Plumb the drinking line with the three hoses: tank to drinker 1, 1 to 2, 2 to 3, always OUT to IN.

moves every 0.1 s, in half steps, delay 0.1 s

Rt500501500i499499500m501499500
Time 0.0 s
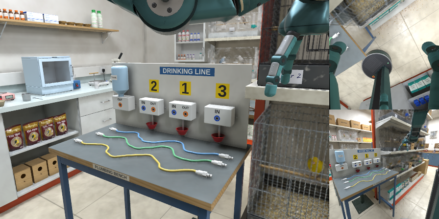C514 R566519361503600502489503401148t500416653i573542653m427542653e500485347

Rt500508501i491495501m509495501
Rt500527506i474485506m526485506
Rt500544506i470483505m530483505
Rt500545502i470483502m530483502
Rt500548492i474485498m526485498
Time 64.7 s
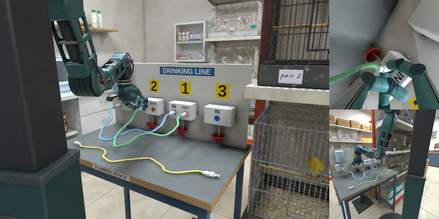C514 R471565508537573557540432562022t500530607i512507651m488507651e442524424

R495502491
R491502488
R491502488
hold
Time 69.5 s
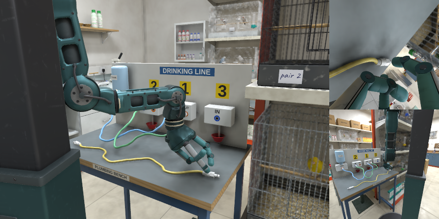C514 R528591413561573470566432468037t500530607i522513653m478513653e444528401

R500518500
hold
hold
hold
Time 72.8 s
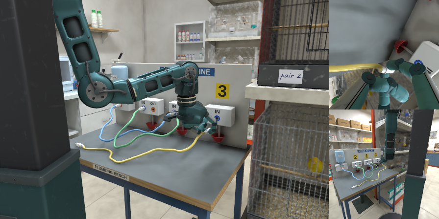C514 R535571444549573548552431551023t500530607i512507651m487507651e454526404

R526490546500472500500
R521496533500482500500
R510498515500490500500
R501498504
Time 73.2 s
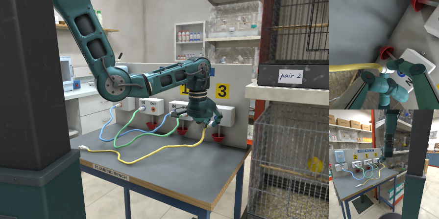C514 R540569454538573557540432561023t500530607i512507651m487507651e464523408

hold
hold
hold
hold
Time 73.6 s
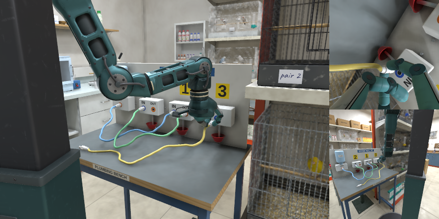C514 R540569454537573558539431562023t500530607i512507651m487507651e464523408

hold
hold
hold
R506490498
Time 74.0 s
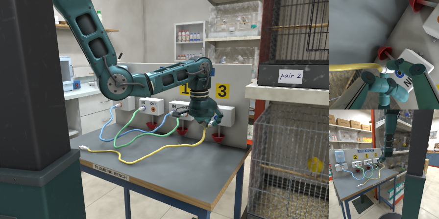C514 R540569454537573558539431561023t500530607i512507651m487507651e464523408

R512482498
R513486501
R508494505
R505500507
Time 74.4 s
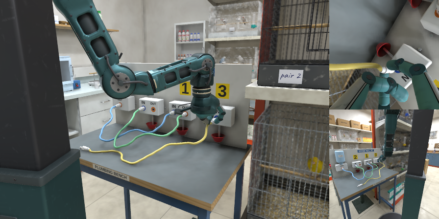C514 R542567454537573558539431561022t500530607i512507651m487507651e466522409

R502500506
R505498507
R506498511
R507498512
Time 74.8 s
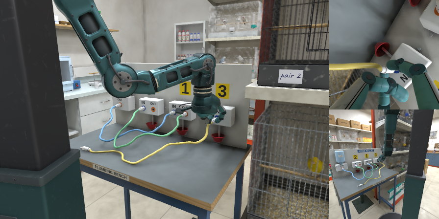C514 R543566456537573558539431561023t500530607i512507651m487507651e467521410

R507498512
R507496512
hold
R505498509
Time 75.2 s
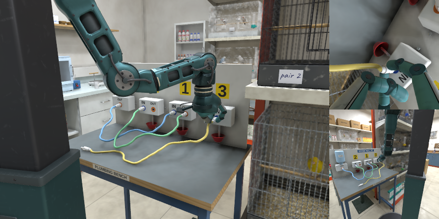C514 R544566457537573557540432562022t500530607i512507650m487507651e469521411

hold
hold
R514498520
R521498535
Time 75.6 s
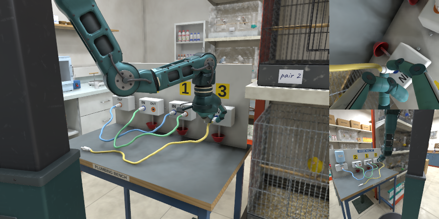C514 R544566457537573557540432562022t500530607i512507650m487507651e469521411

R525498538
R527496543
R529498543
R521498533
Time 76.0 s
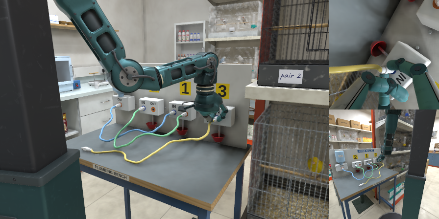C514 R546566459536574556541433562023t500530607i513507650m488507650e472519413

R514498520
R505498507
R499498498
R493498494
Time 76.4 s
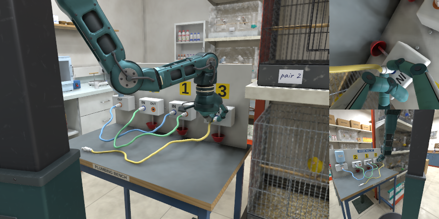C514 R545566459537573557539432562022t500530607i513507650m488507650e471519412

hold
hold
R496498495i494496495m506496495
Ri512507498m488507498
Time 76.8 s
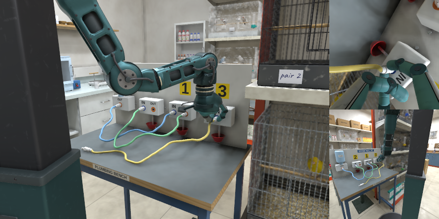C514 R545566459537573558539431562023t500530607i512507650m487507651e470520412

Ri512507497
Ri512507497m488507497
Ri508504502m493504502
R498502501i501501504m500500503
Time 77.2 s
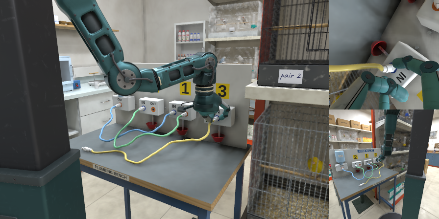C514 R545566458537573558539431562040t500530607i524514647m476514648e470520411

Ri498499505m502499504
Ri496498503m504498502
hold
hold
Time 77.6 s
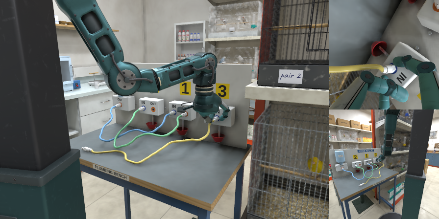C514 R545566458537573558539431562039t500530607i524514652m477513652e469520411

hold
R490486491502490499500
R474474482502480499500
R452472479500472500500
R432478484499466498500
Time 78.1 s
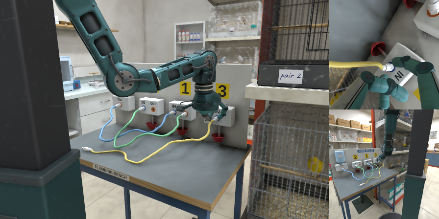C514 R542563457533572561534431564038t500530607i522513652m478513652e468521410

R416488493501464497500
R408500500500462500500
R403508504500462500500
R403514504500462500500
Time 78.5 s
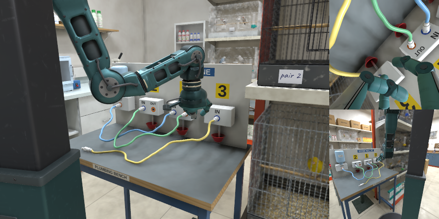C514 R524560455517572567516431570038t500530607i522513652m478513652e458525406

R401518504500462500500
R401520504501462502500
R402522506501464502500
R403522508501464502500
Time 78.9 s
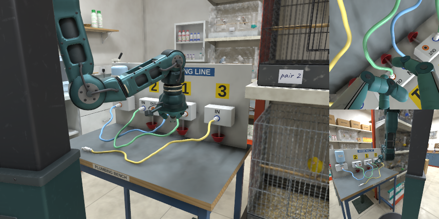C514 R502564456497572569495431572038t500530607i522513652m478513652e445528402

R403524508501462502500
R405524509501462502500
R406524511499464503500
R406524511498464501500
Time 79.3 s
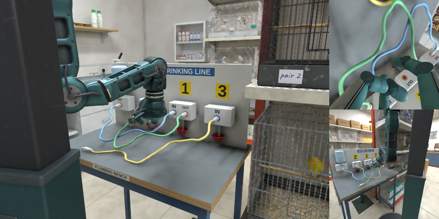C514 R480569457477572565476431568038t500530607i522513652m478513652e435528397

R406524511498462501500
R404526512499462503500
R404526510499464503500
R403526508499464503500
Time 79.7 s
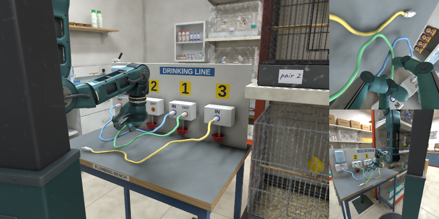C514 R459575460459573555458432560038t500530607i522513652m478513652e430528391

R401528504500464500500
R403532504502462499500
R415534501502462499500
R430532500502466499500
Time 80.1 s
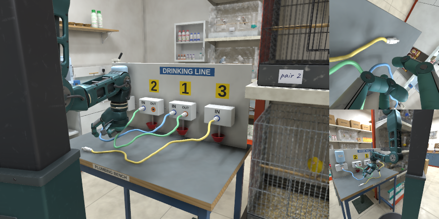C514 R437581461446573541443432546038t500530607i522513652m478513652e430527385

R456526501503472501500
R479520501503478501500
R494512502
R498504501
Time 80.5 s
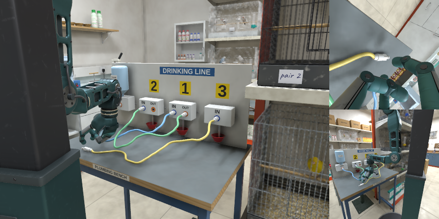C514 R426587461438573530434431532038t500530607i522513652m478513652e432528386

R500498500500500500500
hold
R501502502
R500516500
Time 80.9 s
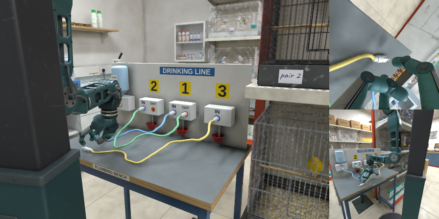C514 R426588461438573529434431531038t500530607i522513652m478513652e432528386

R499532498499500498500
R499536498
R500530500
R500518500
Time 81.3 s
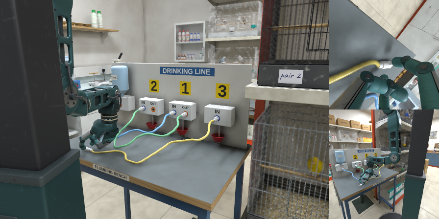C514 R426593460438573529434432531038t500530607i522513652m478513652e433528387

hold
hold
hold
Ri485491499m516491498
Ri480489494m520489494
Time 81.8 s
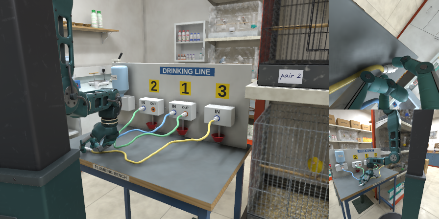C514 R426595460438573529434432531038t500530607i522513652m478513652e433528387

Ri479488491m520488492
Ri477487485m522487486
Ri476486483m523487484
hold
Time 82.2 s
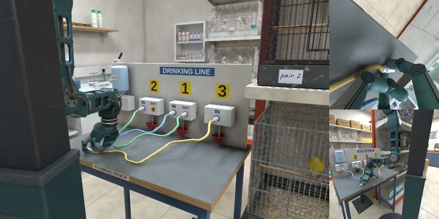C514 R425595461438573529434432531023t500530607i513508652m487507651e433528387

hold
Ri477487484
hold
hold
R503484501498508501500
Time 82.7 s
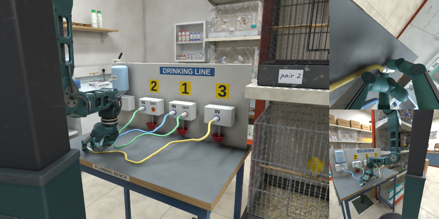C514 R425595461438573529434432531023t500530607i513508652m488507651e433528387

R505466502498518501500
R516456509500528500500
R525456516500534500500
R534462522498538501500
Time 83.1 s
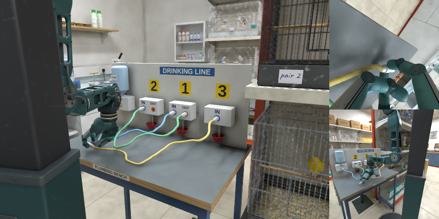C514 R427589462442574536438432539023t500530607i513508652m488507651e432527385

R537468525499538503500
R539472526501536502500
R541474523500536500500
R540472521500538500500
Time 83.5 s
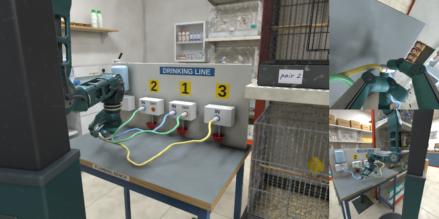C514 R436582467454573550452432555023t500530607i513508652m488507651e431527386

R537472520500538500500
R537470520502538499500
R539470520500538500500
R539468520500536500500
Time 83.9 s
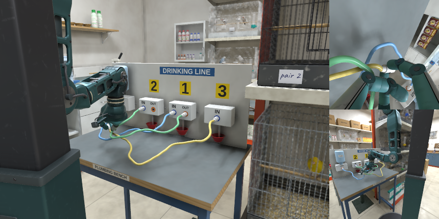C514 R445576472470573561470432566023t500530607i513508652m488507651e431528387

R538468522499536498500
R538468522499538498500
R539468524500538500500
R541472523500536500500
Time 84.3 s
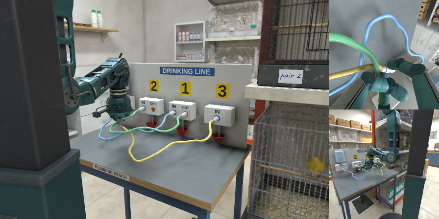C514 R454569477489573567489432573023t500530607i513508652m488507651e433528391

R541476525502536499500
R540484528502538499500
R539492530500538500500
R540500532500538500500
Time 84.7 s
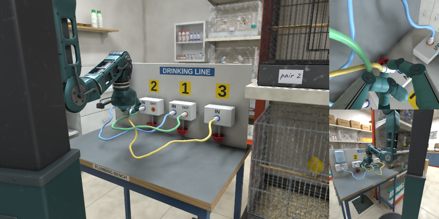C514 R463564482508573568510431572023t500530607i513508652m488507651e435528397

R540508534500538500500
R538516539500536500500
R537524542499536498500
R528524536499528498500
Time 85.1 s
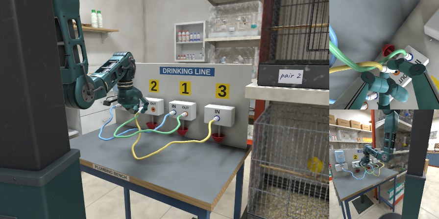C514 R472565489527573563530431566023t500530607i513508652m488507651e439528405

R518518525500518500500
R507510514
R502504506500502500500
R501500502
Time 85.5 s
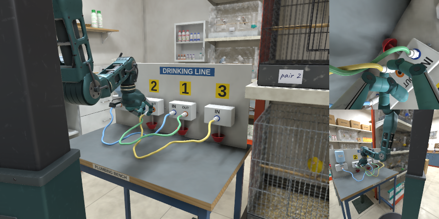C514 R477569495537573558539431561023t500530607i513507651m488507651e441527411

hold
hold
R509492501498500501500
R515482499
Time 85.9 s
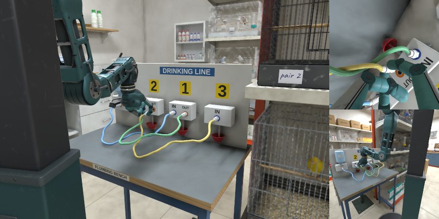C514 R477569495537573558539432561023t500530607i513507651m488507651e441527411

R513486501499500503500
R508494505
R507498506
R505500507
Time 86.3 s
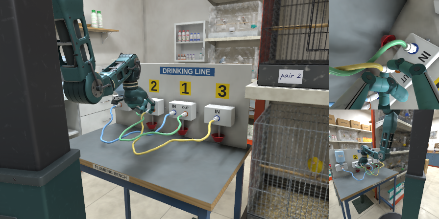C514 R479567495536574557540432562022t500530607i513507651m488507651e442527413

R505500509
R509498512
R509498514
R510498515
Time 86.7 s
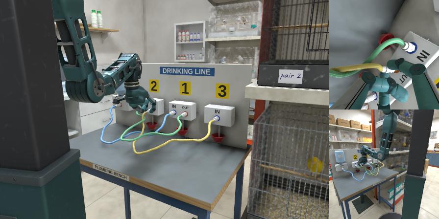C514 R480566497536574557540433562023t500530607i513507651m488507651e443526415

hold
hold
hold
hold
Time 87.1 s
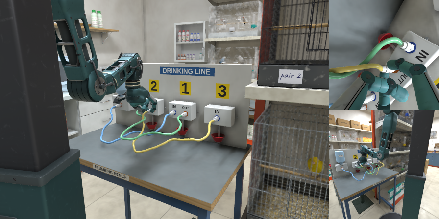C514 R481566498536574557540433562022t500530607i513507651m488507651e443526417

R513498519
R520498531
R525498538
R529498545
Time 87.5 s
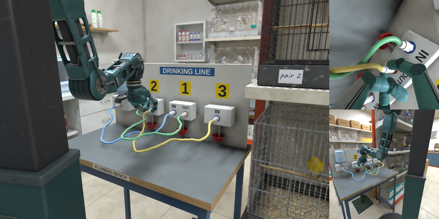C514 R481566499535575556540434563022t500530607i513507651m488507650e444525419

hold
hold
R512500521
R505500507
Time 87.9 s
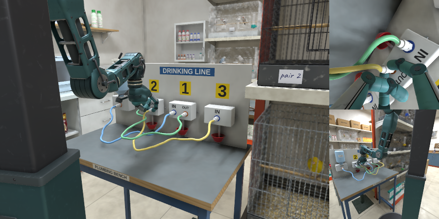C514 R482566500535575556541434563022t500530607i513508651m488507650e445525421

R500498500
R496498495
R496500495
hold
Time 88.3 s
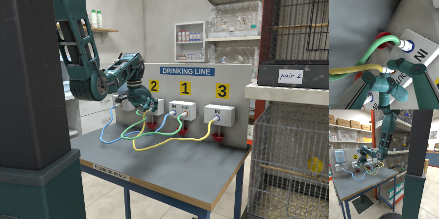C514 R482566500536574557540433562023t500530607i513508651m488507650e444526418

hold
hold
Ri494497495m505497496
Ri512507498m488507498
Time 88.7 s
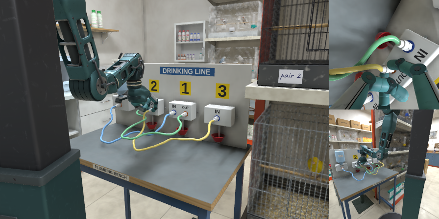C514 R482566500536574557540432562023t500530607i513508651m488507650e444526418

hold
Ri512507497m488507497
Ri506504502m493504502
Ri500500503m499501504
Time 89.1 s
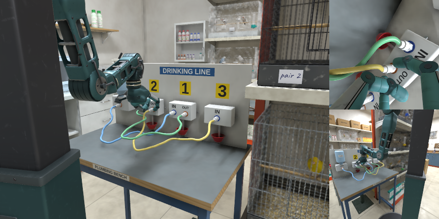C514 R481566499536574557540433562040t500530607i525514648m476514648e444526417

Ri497498504m502499504
hold
hold
hold
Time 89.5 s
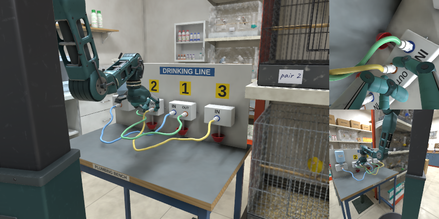C514 R481566499536574557540433562039t500530607i523513652m477513652e444526417

R488484479503500497500
R474470458507500495500
R462460437514500491500m501500501
R456452422520500486500
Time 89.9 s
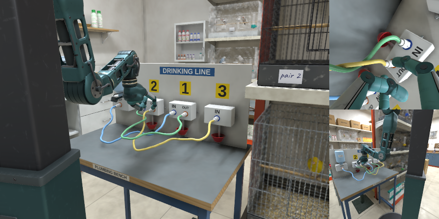C514 R478562494538571560538429559038t500530607i522513652m477513652e441527412

R458442420525500482500
R463438428527500481500
R470450443523500487500
R478468457514500493500
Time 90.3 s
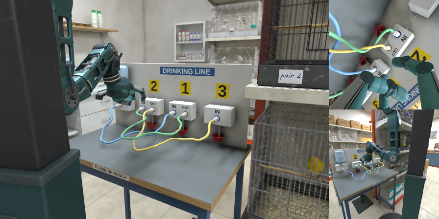C514 R469549477546554571529416545038t500530607i522513652m478513653e433528388

R490486478
R498496494
hold
hold
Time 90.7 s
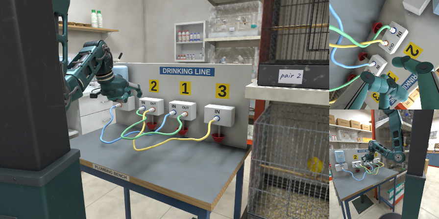C514 R467546473547550573527413542038t500530607i522513652m478513653e431526379

hold
hold
hold
hold
hold
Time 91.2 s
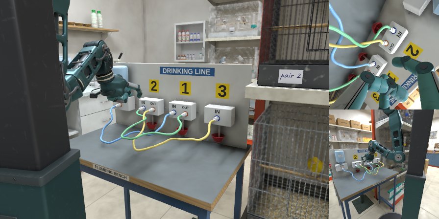C514 R467546473547550573527413542037t500530607i522513652m478513653e431526379

hold
hold
hold
hold
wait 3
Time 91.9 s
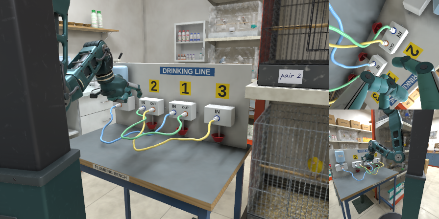C514 R467546473547550573527413542037t500530607i522513652m478513653e431526379

hold
hold
hold
hold
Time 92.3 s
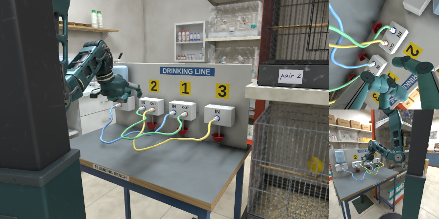C514 R467546473547550573527413542037t500530607i522513652m478513653e431526379

done
